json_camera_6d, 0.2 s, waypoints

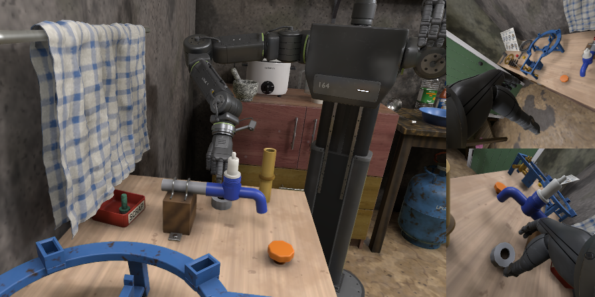R 1 83 862, -6 93 37, -10 36 -93, 72, tips 12 -3 105, 20 81 106, 5 81 105, -9 34 55, -18 33 50. L 391 -209 627, -6 93 36, 49 -29 82, 81, tips 13 10 103, 18 -89 104, 3 -89 105, -11 -90 102, -24 -88 86. Base. Camera 1315, 6 -93 -36
{"right": {"position": [0.001, 0.083, 0.862], "rotation": [0.993, 0.096, -0.067, -0.097, 0.360, -0.928], "gripper": 0.072, "thumb": [0.012, -0.003, 0.105], "index": [0.020, 0.081, 0.106], "middle": [0.005, 0.081, 0.105], "ring": [-0.009, 0.034, 0.055], "little": [-0.018, 0.033, 0.050]}, "left": {"position": [0.391, -0.209, 0.627], "rotation": [-0.872, -0.229, 0.434, 0.486, -0.289, 0.825], "gripper": 0.081, "thumb": [0.013, 0.010, 0.103], "index": [0.018, -0.089, 0.104], "middle": [0.003, -0.089, 0.105], "ring": [-0.011, -0.090, 0.102], "little": [-0.024, -0.088, 0.086]}, "base": [0.000, 0.000, 0.000]}

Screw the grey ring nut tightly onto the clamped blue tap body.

{"right": {"position": [-0.001, 0.103, 0.870], "rotation": [0.993, 0.097, -0.067, -0.097, 0.358, -0.929], "gripper": 0.072, "thumb": [0.013, -0.003, 0.105], "index": [0.020, 0.081, 0.106], "middle": [0.006, 0.082, 0.105], "ring": [-0.009, 0.034, 0.055], "little": [-0.017, 0.033, 0.050]}, "left": {"position": [0.391, -0.209, 0.627], "rotation": [-0.872, -0.228, 0.434, 0.486, -0.289, 0.825], "gripper": 0.081, "thumb": [0.013, 0.010, 0.103], "index": [0.018, -0.089, 0.104], "middle": [0.003, -0.089, 0.105], "ring": [-0.011, -0.090, 0.102], "little": [-0.024, -0.088, 0.086]}, "base": [0.000, 0.000, 0.000]}
